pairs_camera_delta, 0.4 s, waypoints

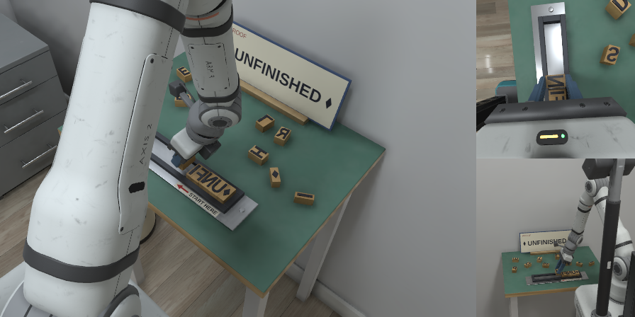R -112 -8 915, -37 38 85, 64 -56 53, 39. Camera 745, 5 -66 -75

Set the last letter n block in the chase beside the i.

position x=+0 y=+4 z=+6 grip=-9
